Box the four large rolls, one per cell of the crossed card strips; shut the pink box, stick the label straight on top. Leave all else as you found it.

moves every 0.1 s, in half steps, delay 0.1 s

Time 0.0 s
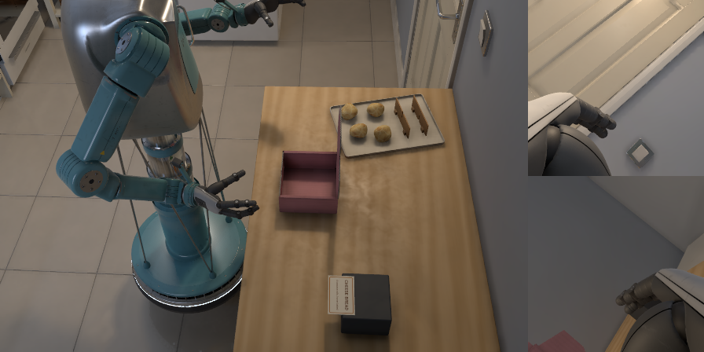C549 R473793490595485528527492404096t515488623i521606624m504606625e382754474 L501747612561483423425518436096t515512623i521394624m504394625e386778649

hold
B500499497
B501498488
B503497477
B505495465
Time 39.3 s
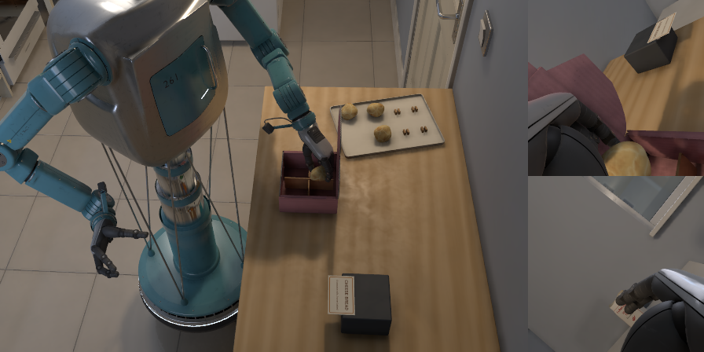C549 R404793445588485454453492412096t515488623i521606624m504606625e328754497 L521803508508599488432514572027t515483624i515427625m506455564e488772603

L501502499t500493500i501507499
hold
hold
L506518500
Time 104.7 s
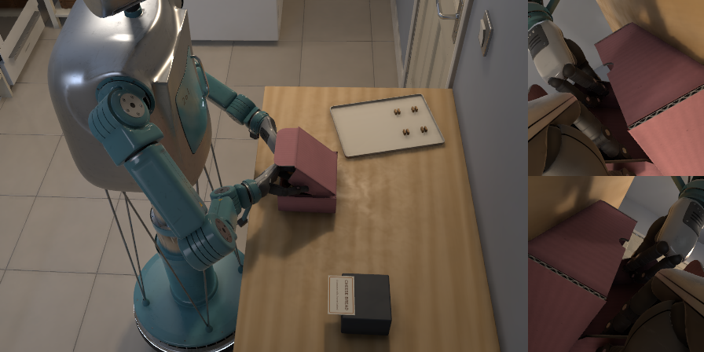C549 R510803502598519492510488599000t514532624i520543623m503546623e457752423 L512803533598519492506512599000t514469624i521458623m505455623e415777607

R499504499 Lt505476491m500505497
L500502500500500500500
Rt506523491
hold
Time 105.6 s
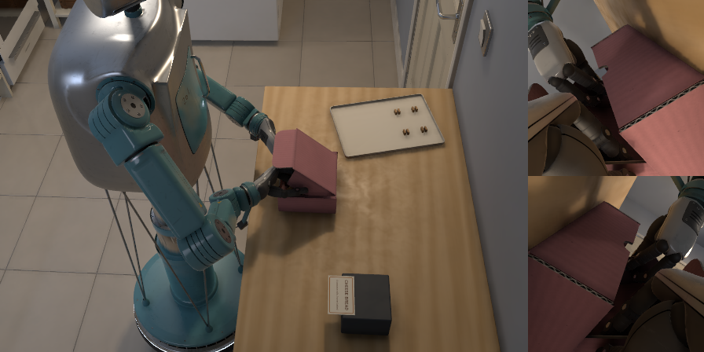C549 R509804501598517492510488599000t514531624i521544623m504547624e457753423 L512804533598517492506512599000t514469624i521458623m503455623e414777606

R500500492t500498500i500502500m500502500
R499500493t500495500i500504500m499504499
R482496495t501491500i501518500m499516499
R456492499t501487500i501527499m500525499e488504492
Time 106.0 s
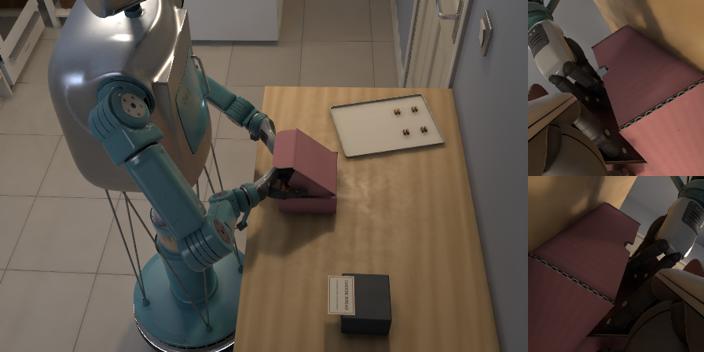C549 R509804500598518492510488599006t514528624i521548624m502551624e456753422 L512804533598517492506512599000t514469624i521458623m503454623e414777606

R432486502t501484501i500528500m501527500e481508490 Lt506476491i497513492m502507496
R421484498501502499500t500483500i499522501m502521501e472510487
R431486470t500482500i499517501m502516501e466496471
R454488436t500489500i500510501m501509501e465472451
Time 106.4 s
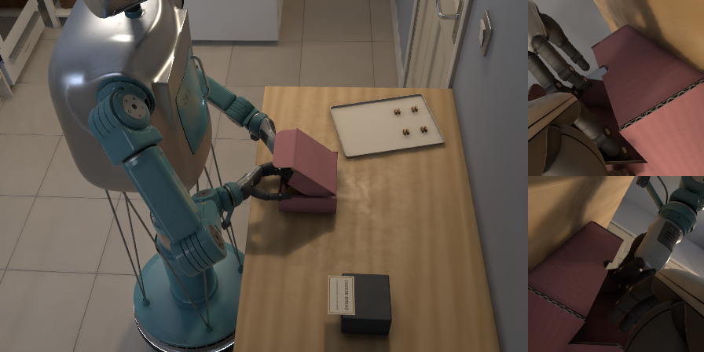C549 R497802500598518491511488599052t515512625i521578624m503579624e452754420 L512804533598517492506512599000t514469624i521458623m503455623e414777606

R484488410503502503500t500496500e468448434
R509486401506502510500t500502500
R531480411511504522500t500504500
R547472426515506529500
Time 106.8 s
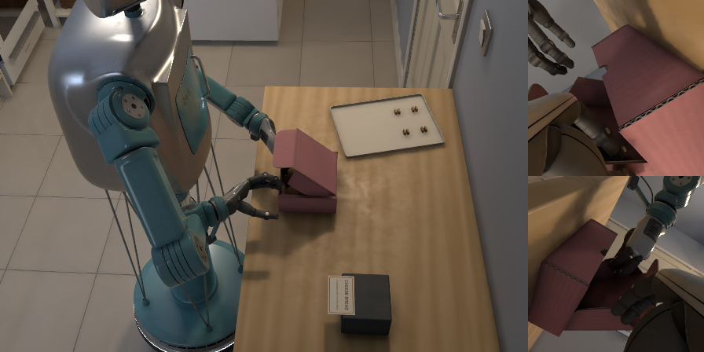C549 R491799483597521491512486598071t515502624i521588625m504588625e445745408 L512804533598517492506512599000t514469624i521458622m504455623e414777606

R554468444517508531500
R556468458518508532500
R554468473518508532500
R549468483516508534500
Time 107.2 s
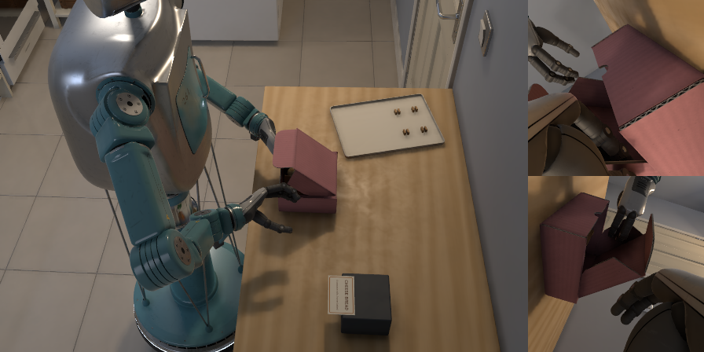C549 R503793470588546490523477595068t515505624i521588625m504588625e440727397 L512804533598517492506512599000t514469624i521458622m504455623e414777606

R544468495516508534500e510462494 Lt507476491
R538468506516510534500e521462497
R530468519515510532500
R527470527515510532500
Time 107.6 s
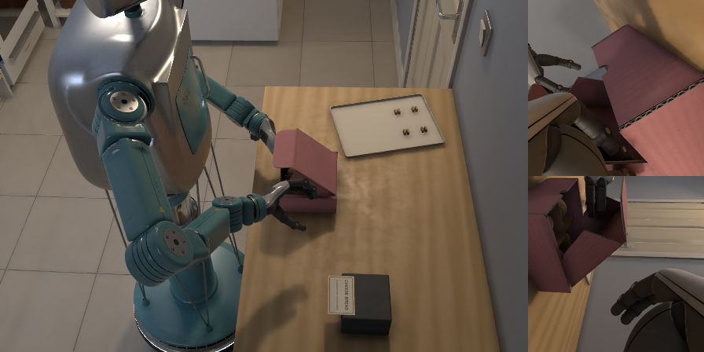C549 R511787470574567492535473590068t515505624i521588625m504588625e444720396 L512804533598517492506512599000t514469624i521458622m504455623e414777606

R520470538516512534500
R517470546516512534500
R511470554514512533500
R508472560514514533500
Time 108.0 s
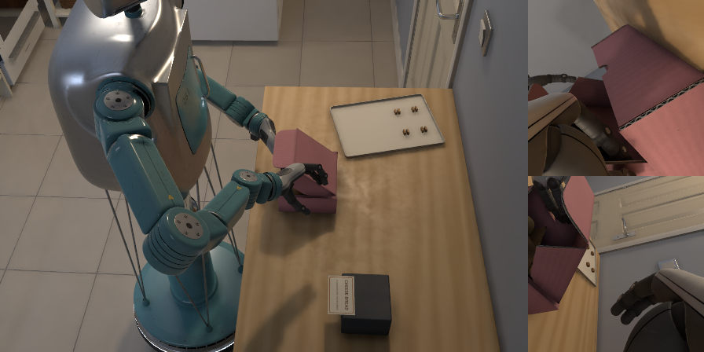C549 R514782477558581495547472584068t515505624i521588625m504588625e451715399 L512804533598517492506512599000t514469624i521458622m504455623e414777606

R505474563514514533500e566462541
R502474562515514532500e561462545
R501478564515516532500
R498482564515516532500
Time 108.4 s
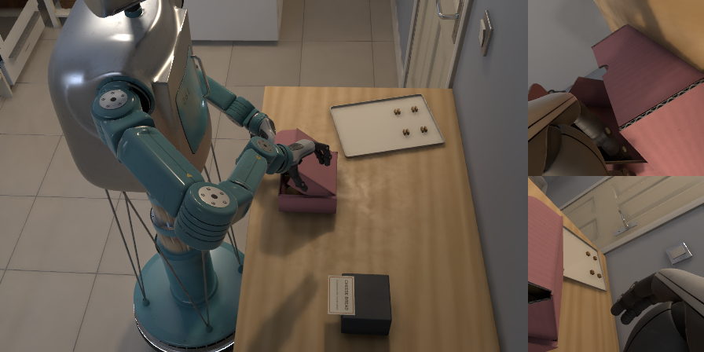C549 R515777490537593499560477576068t515505624i521588625m504588625e465708407 L512804533598517492506512599000t515469624i521458622m504455623e414777606

R493486565515516532500
R489490563515518532500
R485498561514518531500
R481504560515520529500e533506543
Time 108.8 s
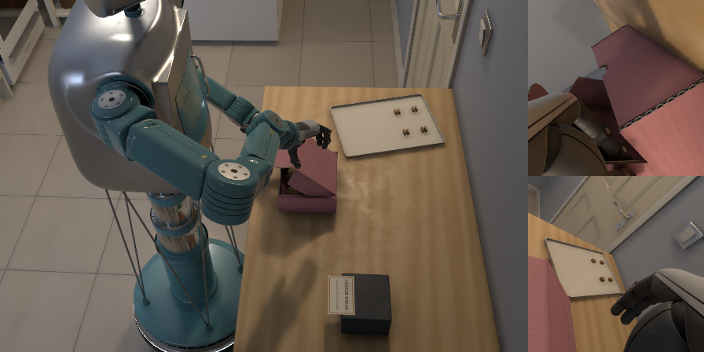C549 R512774506512599507575486564068t515505624i521588625m504588625e477705419 L512804533598517492506512599000t515469624i521458622m504455623e414777606

R477510555517520528500 Lt508476491i497514492m501508495
R479514548517520528500
R482518537515518529500
R488520529515516529500 Lm499507496
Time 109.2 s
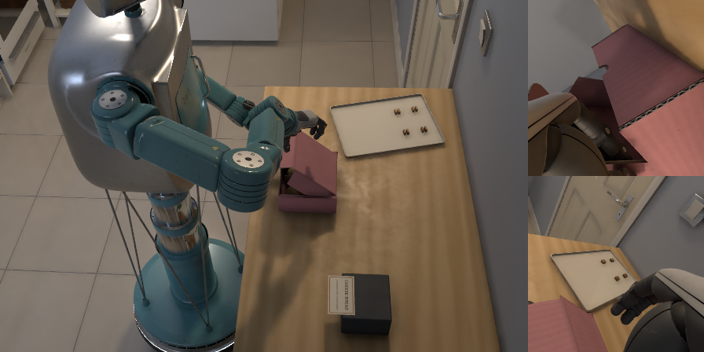C549 R507776516495598517585495553068t515505624i521588625m504588625e480707425 L512804533598517492506512599000t515469624i521458623m506455623e414777606

R492522521518516529500
R495524512518516529500
R498524507517514528500
R501526504517512525500
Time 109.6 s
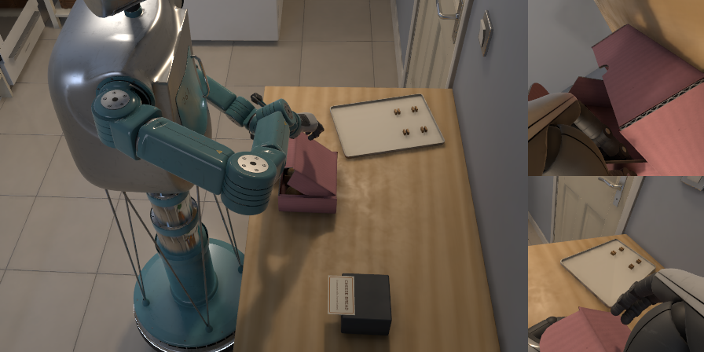C549 R505780521477592530590509543068t515505624i521588625m504588625e481713427 L512804533598517492506512599000t515469624i521458623m507455622e414777606

R501528501512510519500e497516500
R500530500506506510500e499514501
R500520500
R500510500
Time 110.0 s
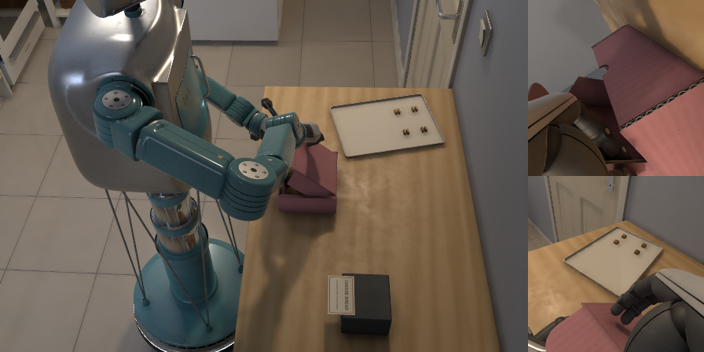C549 R504786522466585540591518538068t515505624i521588625m504588625e480717427 L512804533598517492506512599000t515469624i521458623m507455622e414777606

hold
hold
L500500503t507480494i498512494
Rt500501500 L501500504t503491498i499505498m499503499
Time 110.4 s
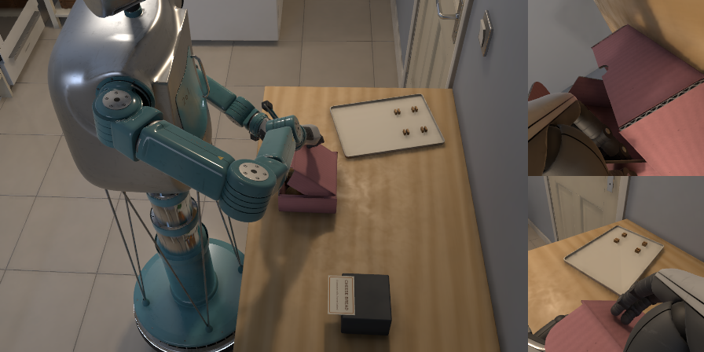C549 R504787522467585540591518538068t515505624i521588625m504588625e480717427 L512804533598517492506512599000t515469624i521458623m507455623e414777606

L501500504t500501500i500500499m500499500
L501500507t500501500i500499500
Lt500502500i500498500m501498500
L497500505t500502500i500498500m501498500
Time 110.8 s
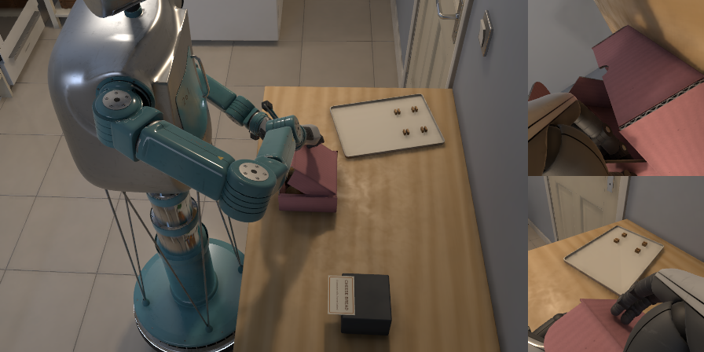C549 R504787522467585540591518538068t515505624i521588625m504588625e480717427 L512804534598517492506512599001t515471624i521456623m507453623e414777606

L476496506t500504500i501492501m501492501
L452492506t500508500i502478501m501484501
L432486507t500511500i501475501m498476501
L425484515t500508500i500480501m498485501
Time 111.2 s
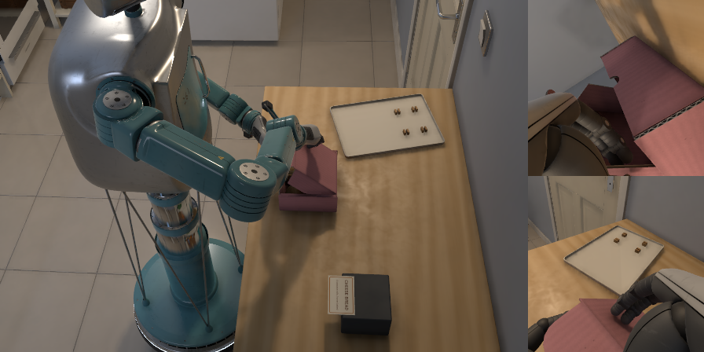C549 R504787522467585540591518538068t515505624i521588625m504588625e480717427 L505803536598517492506512599019t515476624i522443624m509442624e409776608

L442486543500502500500t500503500i499490501m497490501
L469488570t500498500i499497501m497497501
L494492578499504511500t500497500
L507494571499508525500
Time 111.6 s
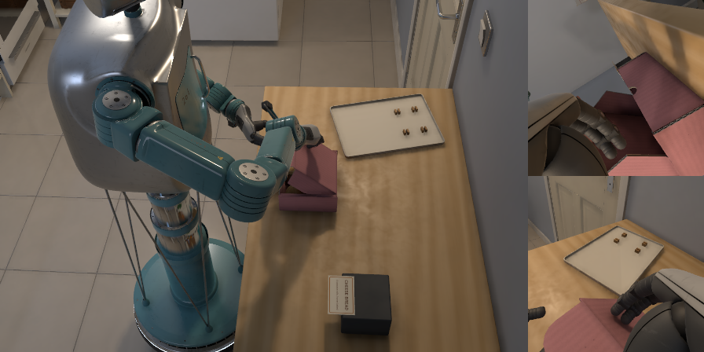C549 R504787522467585540591518538068t515505624i521588625m504588625e480717427 L495800548597521490508513599037t515480624i521428625m505428625e399767620

L516494563497512532500
Rm501500500 L524494557497512535500
L537496550498512534500
L550498544498512534500
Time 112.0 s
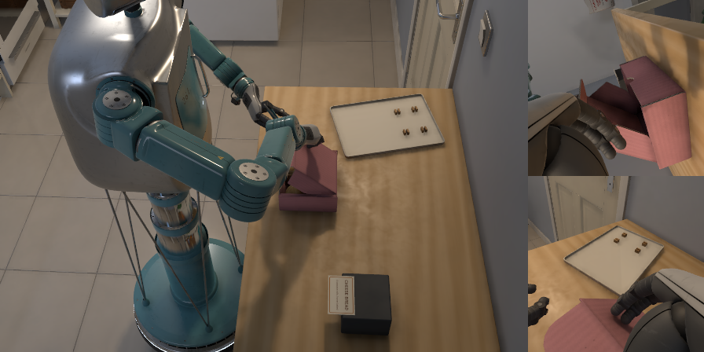C549 R504787522467585540591518538068t515505624i521588625m504588625e480717427 L500800560588543481513517598036t515479624i521428625m504428625e416755642

L565500528498510528500
L576502510499508520500
L580502493501506516500
L576500480501506516500
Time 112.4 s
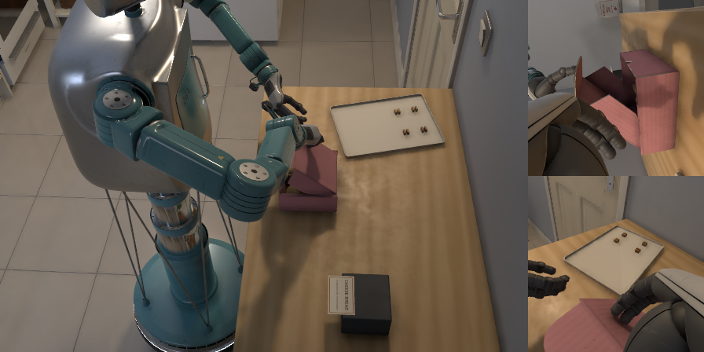C549 R504787522467585540591518538068t515505624i521588625m505589625e480717427 L514801562578557475516520597036t515479624i521428625m504428625e441745647

L574500472501506516500
L572500460499508520500
L570502449499508523500
Rt499500500 L569504439500510527500
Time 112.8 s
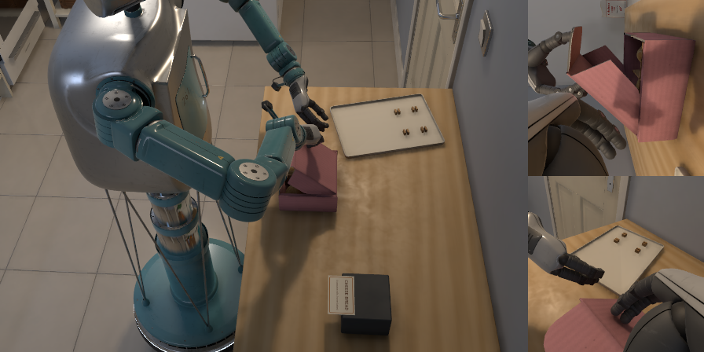C549 R504787522467585540591518538068t515505624i521588625m505588625e480717427 L529802554569567471517524596036t515479624i521428625m504428625e465738641

L565510426498512531500e620454415
L560516417498512534500
L546528411498510534500
Rm499500500 L534532408498510531500
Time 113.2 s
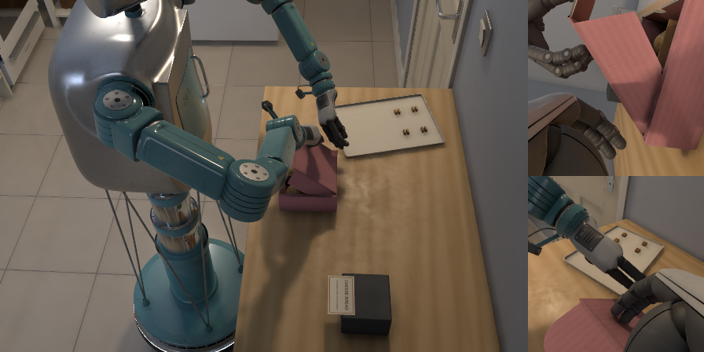C549 R504787522467585540591518538068t515505624i521588625m505588625e481717427 L539805540551579466519529594036t515479624i521428625m504428625e483731626

L515534414498510531500
L498530429497508527500
L481524455499504517500
L472516477
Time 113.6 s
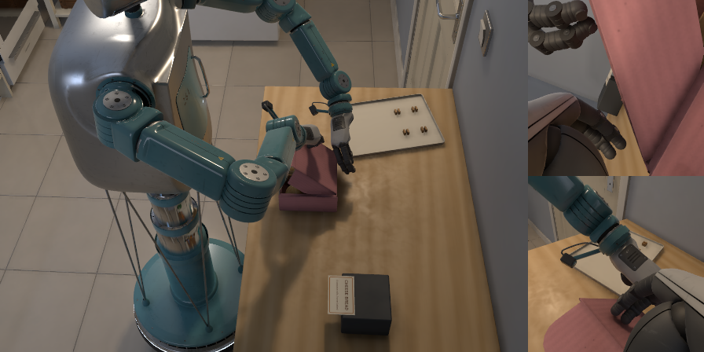C549 R504787522467585540591518538068t515505624i521588625m504588625e481717427 L541812523532587461519534592036t515479624i521428625m504428625e494731602

L482508492
L493502498500500500500
Rt501500500
hold
hold
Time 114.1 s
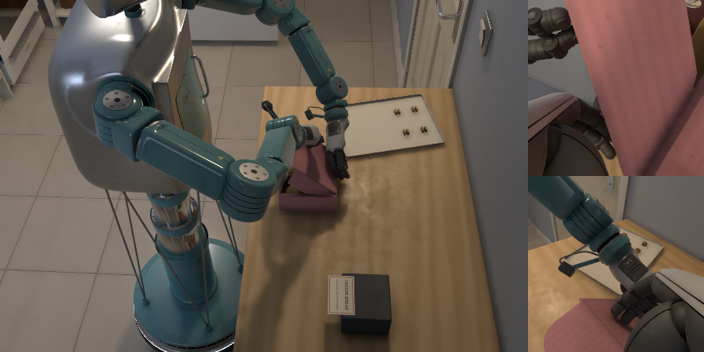C549 R504787522467585540591518538068t515505624i521588625m504589625e480717427 L537814521530587462518534592036t515479624i521428625m504428625e493733601

L498500504500498500500
L495500510500496500500
R500504500501500499500m501500500 L495500510
R499508501503498492500 L498500507
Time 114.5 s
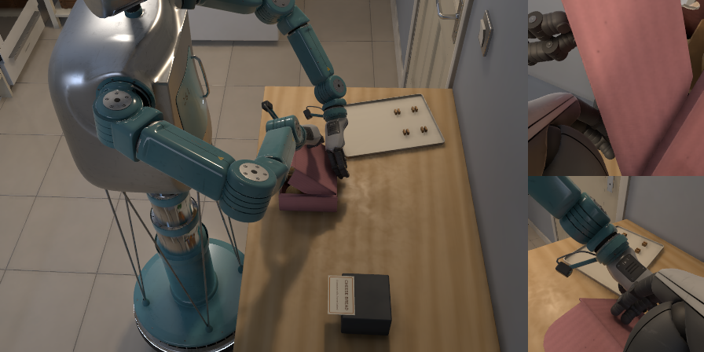C549 R504787522467585540591517538068t515505624i521588625m504589625e480718427 L537814523531587462517534593036t515479624i521428626m504428625e493733603

R499512501505498488500m501500501
R499512501506498486500t499501500
R500512503506500486500t499501500
R498512504506498486500
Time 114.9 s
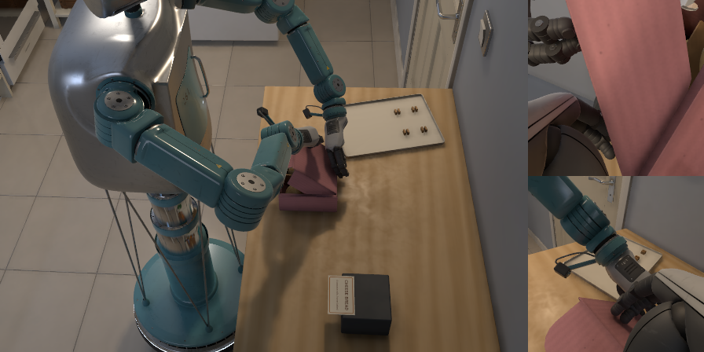C549 R505789522474586543592508539069t516504624i521588625m505589626e478722425 L537814523531587462517534593036t515479624i521428626m504428625e493733603

R500514503506498486500m499499500
R500516500506500486500
R500518500506500486500t499502500
R500518500506500486500
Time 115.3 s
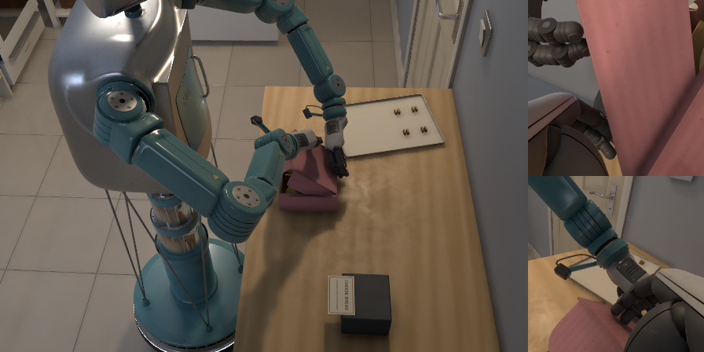C549 R505792523483586547591496540069t515504624i521588625m504588626e474730423 L537814523531587462517534593036t515479624i521428626m504428625e493733603

R501518499506500486500
R503520497506500486500
R504524499506500486500t499503500
R504526499505502485500
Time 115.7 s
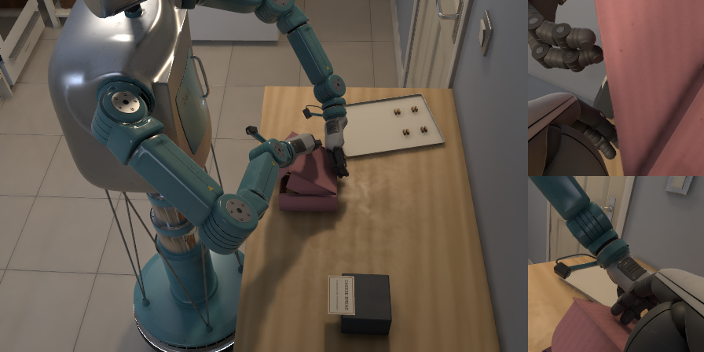C549 R505796523491586551590486540069t516504624i521588625m504588626e468738421 L537814523531587462517534593036t515479624i521428626m504428625e493733603

R504524499507502483500t499504500
R501522499508500485500
R499520499506500486500t499505501
R496518498505500485500t498505501
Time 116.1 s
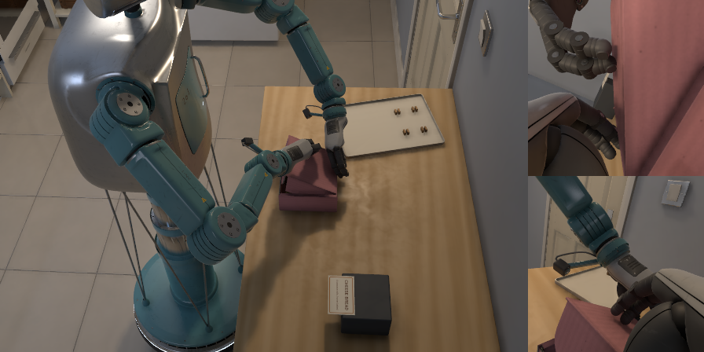C549 R505800523498584554589476539069t516504624i521588625m504588626e463744421 L537814523531587462517534593036t515479624i521428626m504428625e493733603

R496518498505502485500m500500499e465536499 Li500501499
R497520497506502486500t498505500
R499518499506500486500t498505500
R497518497506500486500
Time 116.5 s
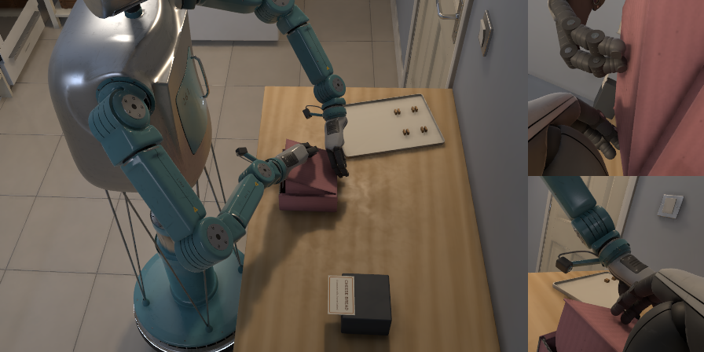C549 R504803523507581558586466538068t516505625i521588625m504589625e456751420 L537814523531587462517534593036t515479624i521428625m504428625e493733603

R499514499505500490500t497505500
Rt497504500 Li501500501
hold
Rm500499501
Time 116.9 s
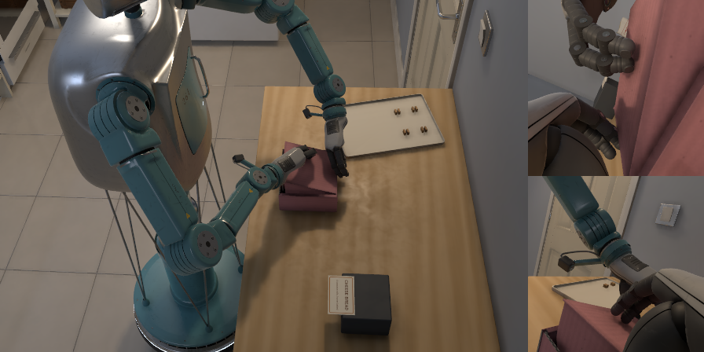C549 R504805523511579560584460537067t516506625i521588625m504589625e450757421 L537814523531587462517534593036t515479624i521428625m504428625e493733603

hold
Rt497500500i500504500m500502501
R503502497498500504500t497492500i500509500m500509500
R503500497501500510500t496490500i500510500m500511500
R504498496501500516500t497490499
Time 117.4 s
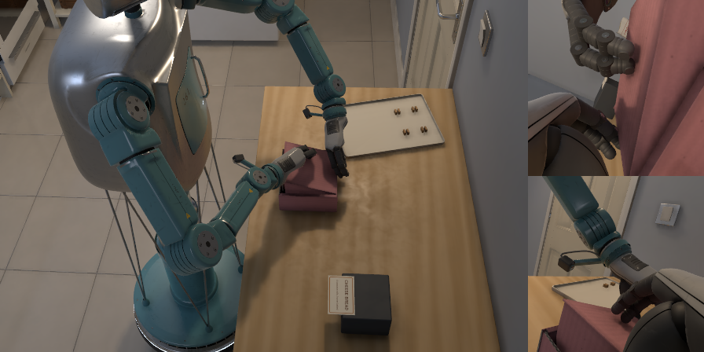C549 R504805522509580560585462537078t515501625i521594625m504594626e451755421 L537814523531587462517534593036t515479624i521428626m504428625e493733603

R502498496500500518500t497493499m500503500
R500498497500500518500t499495499m500499500
R500498497502500517500t500498500
R500498497501500513500t502502500 Li500499500
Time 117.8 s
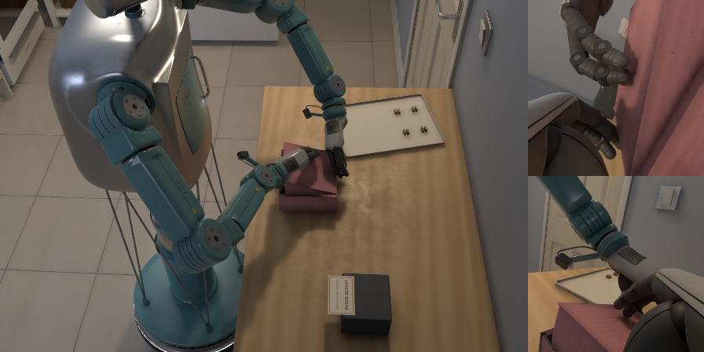C549 R503805522501580560589472536091t512493624i521599625m504600626e456751420 L537814523531587462517534592036t515479624i522428626m504428625e493733603

R500502497501500510500t503503500
R496510498
R494520500t501501500
R493528501m499497500 L504502499
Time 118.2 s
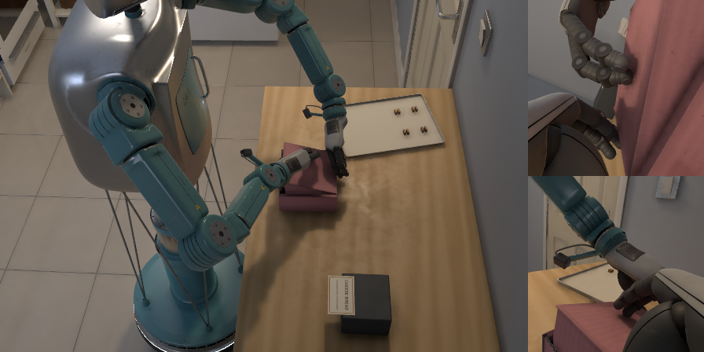C549 R503805521495579561590477536089t515495624i521599625m505600625e458749420 L537814523531587462517534593036t515479624i521427626m504428625e493733603

R493530501 L510502499i499500500
R493530501m498496500 L507500499
R496526501 Li500501500
R497516500m498494500
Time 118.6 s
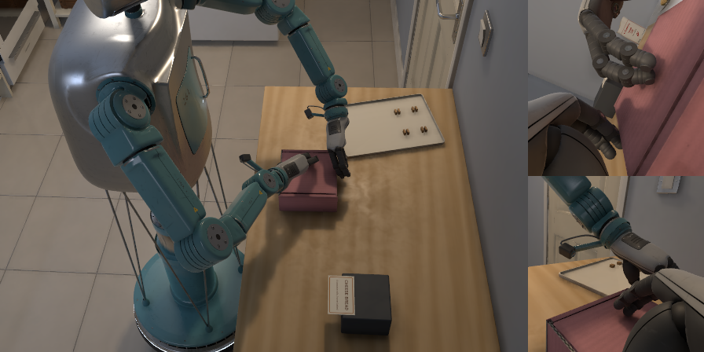C549 R502810521495579561590477536089t515495624i521599625m505601625e455753421 L538814523531587462517534592036t515479624i521427626m504428625e493733602

Rm498494501
hold
Rm498492502
hold
